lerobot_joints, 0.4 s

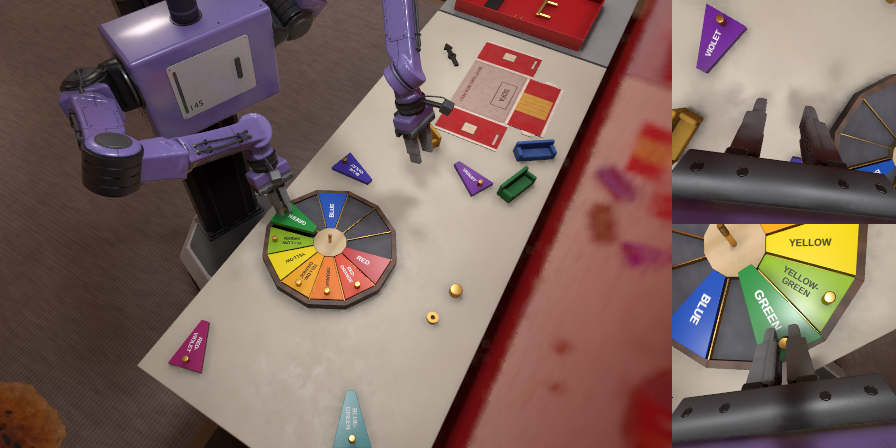R joints 108 13 62 127 40 85 94, 370 1 73, 44 1 -90, 3 -100 0, 12. L joints 163 38 0 124 90 39 52, 486 341 154, 38 9 -92, 22 -98 0, 38. Torso joints 713. Base. Camera 979 -298 1029, -43 33 -84, 60 80 0
{"right_j1.pos": 107.9, "right_j2.pos": 13.4, "right_j3.pos": 62.0, "right_j4.pos": 127.1, "right_j5.pos": 39.9, "right_j6.pos": 84.5, "right_j7.pos": 94.1, "right_grip.pos": 13, "left_j1.pos": 162.7, "left_j2.pos": 38.1, "left_j3.pos": 0.1, "left_j4.pos": 124.3, "left_j5.pos": 90.4, "left_j6.pos": 38.9, "left_j7.pos": 51.7, "left_grip.pos": 41, "t1.pos": 712.7, "forward.pos": 0.0, "left.pos": 0.0, "turn_left.pos": 0.0}

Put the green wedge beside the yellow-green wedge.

{"right_j1.pos": 106.8, "right_j2.pos": 13.4, "right_j3.pos": 61.2, "right_j4.pos": 126.6, "right_j5.pos": 39.0, "right_j6.pos": 83.7, "right_j7.pos": 94.6, "right_grip.pos": 0, "left_j1.pos": 162.6, "left_j2.pos": 38.1, "left_j3.pos": 0.1, "left_j4.pos": 124.3, "left_j5.pos": 90.3, "left_j6.pos": 38.8, "left_j7.pos": 51.7, "left_grip.pos": 41, "t1.pos": 712.7, "forward.pos": 0.0, "left.pos": 0.0, "turn_left.pos": 0.0}
